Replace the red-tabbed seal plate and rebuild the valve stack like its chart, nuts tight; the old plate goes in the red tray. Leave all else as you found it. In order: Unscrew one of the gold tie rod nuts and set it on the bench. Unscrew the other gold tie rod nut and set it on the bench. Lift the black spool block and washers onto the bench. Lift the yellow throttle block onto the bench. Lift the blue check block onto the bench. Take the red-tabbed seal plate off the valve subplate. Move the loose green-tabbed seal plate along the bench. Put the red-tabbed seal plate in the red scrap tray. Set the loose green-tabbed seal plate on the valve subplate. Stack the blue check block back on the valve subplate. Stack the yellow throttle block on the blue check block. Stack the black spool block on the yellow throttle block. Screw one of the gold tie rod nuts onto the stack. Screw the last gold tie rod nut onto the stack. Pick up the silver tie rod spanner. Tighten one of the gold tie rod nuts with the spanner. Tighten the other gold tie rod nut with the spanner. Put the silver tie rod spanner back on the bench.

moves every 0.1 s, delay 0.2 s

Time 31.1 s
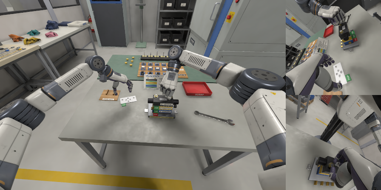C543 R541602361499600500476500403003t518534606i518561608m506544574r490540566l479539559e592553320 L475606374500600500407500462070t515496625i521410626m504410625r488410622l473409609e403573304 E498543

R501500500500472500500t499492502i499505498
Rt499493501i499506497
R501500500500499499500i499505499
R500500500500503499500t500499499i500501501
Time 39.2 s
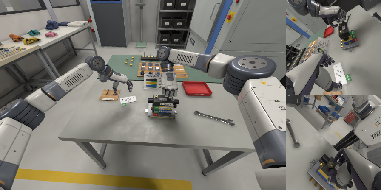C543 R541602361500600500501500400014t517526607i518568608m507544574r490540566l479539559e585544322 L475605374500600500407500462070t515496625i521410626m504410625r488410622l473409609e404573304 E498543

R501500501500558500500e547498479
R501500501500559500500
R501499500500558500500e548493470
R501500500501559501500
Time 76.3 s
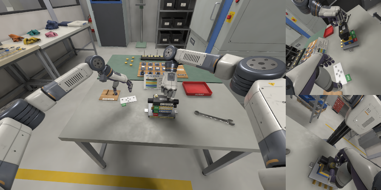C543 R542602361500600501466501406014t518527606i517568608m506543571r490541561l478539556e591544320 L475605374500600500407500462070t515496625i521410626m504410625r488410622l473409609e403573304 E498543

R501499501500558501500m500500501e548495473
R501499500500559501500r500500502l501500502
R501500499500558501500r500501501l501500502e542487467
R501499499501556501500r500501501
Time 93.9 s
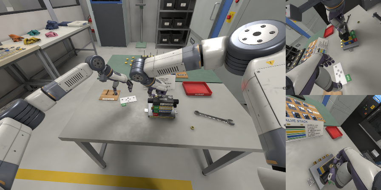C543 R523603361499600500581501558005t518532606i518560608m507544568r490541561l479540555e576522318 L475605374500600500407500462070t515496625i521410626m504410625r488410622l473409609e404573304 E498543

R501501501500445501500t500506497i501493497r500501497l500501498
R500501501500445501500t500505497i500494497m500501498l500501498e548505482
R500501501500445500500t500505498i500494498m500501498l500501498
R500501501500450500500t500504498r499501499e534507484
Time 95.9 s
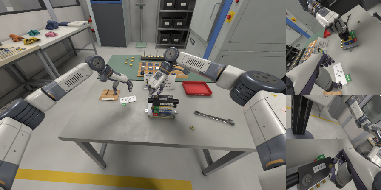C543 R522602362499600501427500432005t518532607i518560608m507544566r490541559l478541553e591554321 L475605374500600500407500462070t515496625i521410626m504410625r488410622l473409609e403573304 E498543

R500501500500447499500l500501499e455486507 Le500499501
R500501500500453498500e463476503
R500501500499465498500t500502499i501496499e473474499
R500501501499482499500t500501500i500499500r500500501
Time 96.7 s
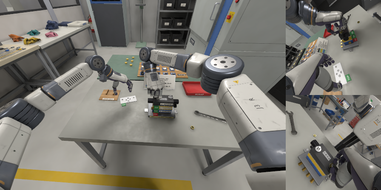C543 R522602361499600500529500404005t518533606i518561608m507545564r490542557l478542552e564545325 L475605374500600500407500462070t515496625i521410626m504410625r488410622l473409609e403573304 E498543

R500500500499535500500i500504500m500500506r500497504l500500503e519502499
R501500501500547500500i500501500m499500506r500497504l501499505
R501499501500554500500t499500499m499500505r500498504
R501499501500558500500e554497488
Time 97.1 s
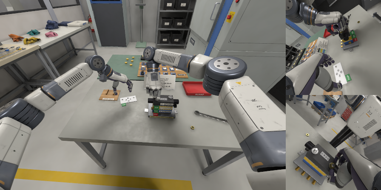C543 R522603361500600500492500400015t518526607i517568608m507544570r490540561l478541555e571546325 L475605374500600500407500462070t515496625i521410626m504410625r488410622l473409609e403573304 E498543

R501499501500558500500r500500502l500499502
R501499500500558500500m500500501r500500502e555490479
R501500500500558501500
R501500500500558501500r500501501e543477474
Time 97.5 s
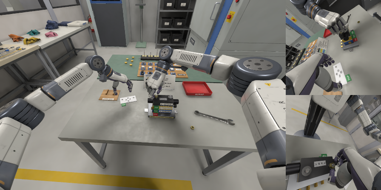C543 R522602362501600500421500438015t517526606i517568608m506544573r490539564l479539559e594544319 L475605374500600500407500462070t515496625i521410626m504410625r488410622l473409609e403573304 E498543

R501499500500555501500r500501501
R500498499501548501500
R500500499501541500500e504462485
R500500499500536500500e489452488
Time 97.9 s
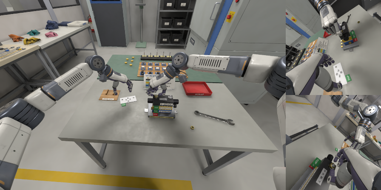C543 R523602362500600499401500515015t517526606i517568608m506544574r490540566l478539559e607533309 L475605374500600500407500462070t515496625i521410626m504410625r488410622l473409609e403573304 E498543

R500500500500528500500
R500499500500522500500
R500500500500520500500e466457493
R501500500500519500500e469465494
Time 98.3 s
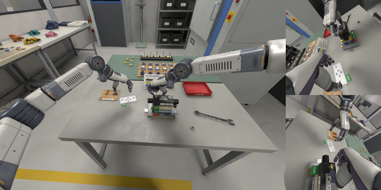C543 R523603362500600500419500558015t517526606i517568608m506544574r490540566l478539559e600515305 L475605374500600500407500462070t515496625i521410626m504410625r488410622l473409609e403573304 E498543

R501500499500519500500e481481496
R500500499499520500500e491492499
R500500500499524500500e500504503
R500500500500529500500e509516507
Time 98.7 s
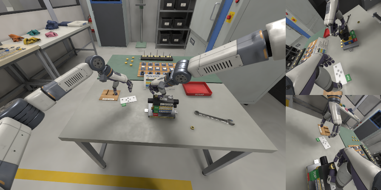C543 R523603362500600500435500576015t517526606i517568608m506544574r490540566l478539559e592506304 L475605374500600500407500462070t515496625i521410626m504410625r488410622l473409609e404573304 E498543

R500500501501532500500e509521510
R500499501501537500500
R500500500500546500500e485518518
R499500499500554500500e475520522
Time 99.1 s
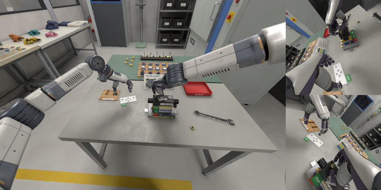C543 R523602362499600500476500597015t517526606i517568608m506544574r490540566l478539559e592511307 L475605374500600500407500462070t515496625i521410626m504410625r488410622l473409609e403573304 E498543

R500501498499558500500
R499500499499558499500
R498500498499558499500
R499501498499559499500e462521516
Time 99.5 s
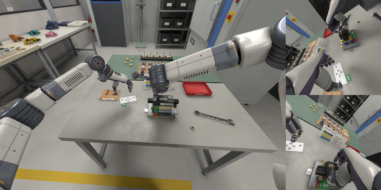C543 R523602361499600500551501586015t517526606i517568608m506544574r490540566l478539559e579517315 L475605374500600500407500462070t515496625i521410626m504410625r488410622l473409609e403573304 E498543

R499501499499558499500
R499501499499555500500t501505500i501495500
R498500499500548500500
R499500499500535500500i500495499
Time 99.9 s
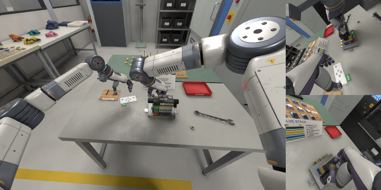C543 R523602361499600500598501519015t517526606i517568608m506544574r490540566l478539559e565526321 L475605374500600500407500462070t515496625i521410626m504410625r488410622l473409609e403573304 E498543

R500501500500517500500t500502500i500495500
R500500501500505500500
R500500500t500501500
Rt500502500i500500499
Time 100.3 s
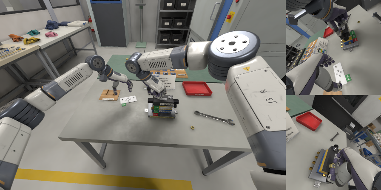C543 R523602361499600500598501478007t518531606i518563608m506544574r490540566l478539559e562530322 L475605374500600500407500462070t515496625i521410626m504410625r488410622l473409609e403573304 E498543

R500501500500492500500t500502499i501495498r500500499e500493498
R500501500500477500500i501495498m500500498r500501498l501500498
R501500500500461500500t500502498i501494498m500500497r500500497
R501500501500450500500m500500497r500500497l501500497
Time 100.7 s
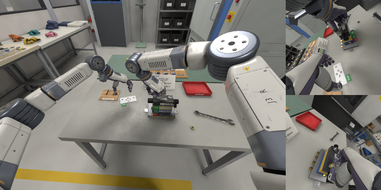C543 R523602361500600500599500486005t518532606i518561608m506544574r490540566l478539559e562527321 L475605374500600500407500462070t515496625i521410626m504410625r488410622l473409609e403573304 E498543

R501500501500444500500t501504498i501494498m500500497r500500497e532482490
R501500501500442500500t501505498m500500497l500501498
R501500501500443500500t501506497i501493497m500500497r500501498l500501498e542489487
R500501502500443500500m500500497r500501497l500501498
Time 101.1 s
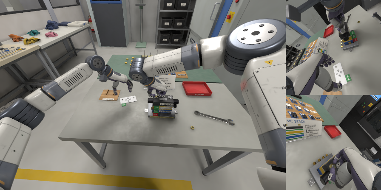C543 R523602361499600500583501556005t518532607i518560608m506544570r490540562l479539556e575521318 L475605374500600500407500462070t515496625i521410626m504410625r488410622l473409609e403573304 E498543

R500501501500443500500i501493497m500500497l500501498e550501484
R500501501500443501500m500500497r500501497l500501498
R500501501500446500500t500505497i501494498m500500497l500501498e544508482
R500501501500452500500m500501498r499501498l500501498
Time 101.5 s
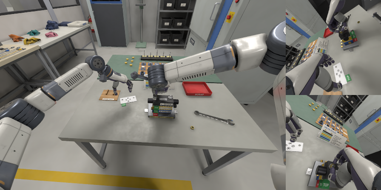C543 R523602362500600500514500599005t518532607i518560608m506544566r490541559l479541554e595521312 L475605374500600500407500462070t515496625i521410626m504410625r488410622l473409609e403573304 E498543

R500501501500458500500i501495498m500501498r499501498e520501488
R500501501499462501500t500504497m500501499
R500501501500466501500t500504498m501500500r500501500
R500501501500469501500i500496499m500500501r500500501l501500501e515527501
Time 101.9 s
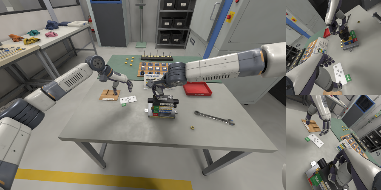C543 R523602362500600500454500589005t518532607i518560608m506545564r490542557l478542552e604522307 L475605374500600500407500462070t515496625i521410626m504410625r488410622l473409609e403573304 E498543

R499501501500469500500t500503498m500499502e516542504
R499501502500466500500l500499501e512553507
R499501502500462500500m500500502r500500501l500499501e503555510
R500501501500459500500t500503498i501497499m500500502
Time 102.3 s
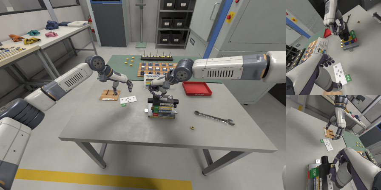C543 R523602362500600500415500552005t518532607i518559608m506544564r490542558l479542552e611538308 L475605374500600500407500462070t515496625i521410626m504410625r488410622l473409609e403573304 E498543

R499502501500454500500t499502498i500498499m500500502r500499502l501499502
R499502501500449500500m500499503r500499503l501499502
R499501500499445500500l501499502e458514525
R499501500499442499500t499502498m500500502 Le501503500
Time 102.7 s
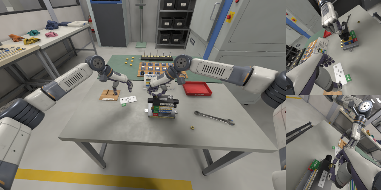C543 R522602362500600501400500493005t519532607i518560608m506544567r490542559l479540554e605552314 L475605374500600500407500462070t515496625i521410626m504410625r488410622l473409609e403573304 E498543

R498501500500441499500t499503498i501495499e443501523
R499501499500441499500i501495498m500501498r500500498l500501499
R499501499500442499500t499504498i501494498m500500497l500501498
R499502499499442499500m500500497r500501497e446489510 Le500500500
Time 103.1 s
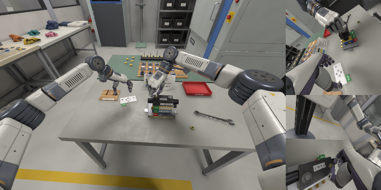C543 R522602362499600501438500421004t518533606i518560608m506544569r490541561l479540555e583554323 L475605374500600500407500462070t515496625i521410626m504410625r488410622l473409609e404573304 E498543

R500501499499447499500m500500497l500501498e455479506
R500501500500455498500t500503498i501495498m500501499e466474501
R500501500500472498500t500501499i500498499l501500500
Rt500499500i500501500m500500502r500499501l500499501e491491499
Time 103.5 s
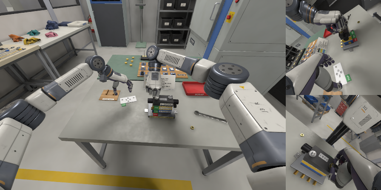C543 R522602361498600500512500401005t518533606i518560608m506544565r490542558l478541553e566547325 L475605374500600500407500462070t515496625i521410626m504410625r488410622l473409609e404574304 E498543

Rt500497500i500503500
R500501501501502499500t499495500i499505500
R500501501500514499500t499495500i499508500m500499503r500500502l500500502
R500500501500528500500i499505499m500499505r500500503l501499504
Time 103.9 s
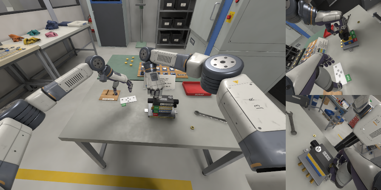C543 R522602361499600499528500404006t518532606i518561608m506544566r490541559l478540553e564544325 L475605374500600500407500462070t515496625i521410626m504410625r488410622l473409609e404573304 E498543

R501500501500542500500i500502500m500500506r500500504e527501498
R501499501500551500500l501499504
R501499501500557500500m500500503r500500502l500500502
R500499501500558500500r500500502l500500502e555496486
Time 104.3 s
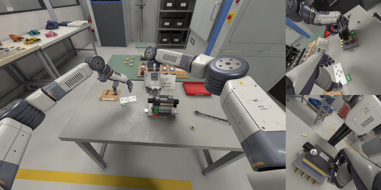C543 R522602361500600500482500402014t517527606i517568608m506544572r490541563l479539557e574545324 L475605374500600500407500462070t515496625i521410626m504410625r488410622l473409609e404573304 E498543

R501499501500558500500
R501499500500558501500r500500502e554488477
R501500500500558501500r500499501e548482474
R501500500500558500500r500499501
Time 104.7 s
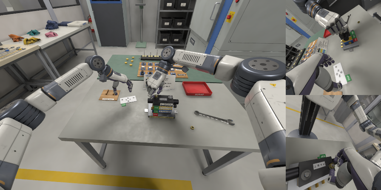C543 R522602362501600500415500447014t517527606i517568608m506543574r490541565l478539559e596543317 L475605374500600500407500462070t515496625i521410626m504410625r488410622l473409609e403574304 E498543

R501500499501551500500e524469478
R500499499501544501500e509460482
R500499500501539501500
R500500500500531500500
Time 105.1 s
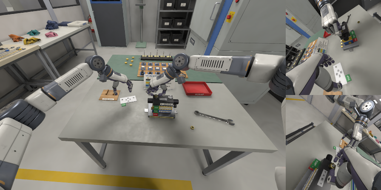C543 R523602362500600500403501523014t517527606i517568608m506543574r490540566l479539559e607530308 L475605374500600500407500462070t515496625i521410626m504410625r488410622l473409609e403573304 E498543

R500500499500524500500e476457493
R500500499500520500500
R501499500500518500500e469463493
R501500500500518500500e477476495
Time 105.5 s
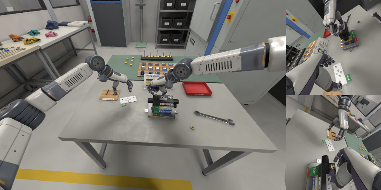C543 R523602362500600500421500561014t517527606i517568608m506543574r490540566l479539559e598512305 L475605374500600500407500462070t515496625i521410626m504410625r488410622l473409609e403573304 E498543

R501500500500518500500e486487497
R500501499499521500500e494496500
R500500500499526500500e503508504
R500500501500530500500e509518509
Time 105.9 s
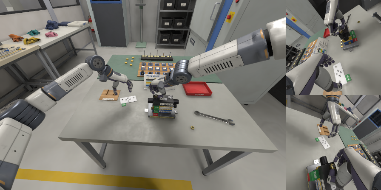C543 R523602362500600500439500579014t517527606i517568608m506543574r490540566l479539559e591505303 L475605374500600500407500462070t515496625i521410626m504410625r488410622l473409609e404573304 E498543

R500499501501532500500
R500500500501539500500e490512513
R499500499500547500500e487525521
R499500499499554500500e478527524
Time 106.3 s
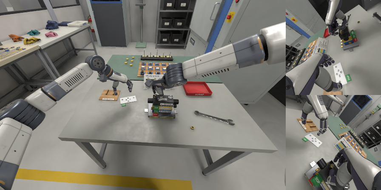C543 R523602362499600500473500596014t517527606i517568608m506543574r490540566l479539559e593509306 L474605374500600500407500462070t515496625i521410626m504410625r488410622l473409609e403573304 E498543

R500501499499557500500
R499501498499558499500
R498500498499558499500
R498500498499559499500e462522516
